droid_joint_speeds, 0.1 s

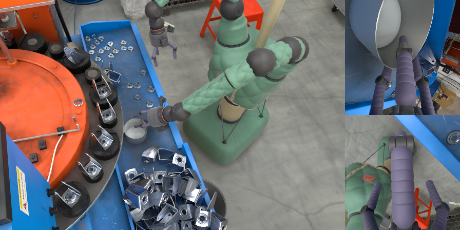R joints 15 6 12 116 0 43 -60, 420 -246 844, 5 33 -94, 70 -68 -21, 102. L joints -11 55 10 77 58 21 15, 699 -109 765, 37 -64 -67, 72 -25 64, 40. Torso joints 68. Camera 1125 430 1940, -40 -33 -85, -71 70 6

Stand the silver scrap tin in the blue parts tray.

[0.00, 0.00, 0.00, 0.00, 0.00, 0.00, 0.00, 0.00, 0.02, -0.17, 0.05, 0.14, 0.06, 0.00, -0.08, 0.61, 0.000]
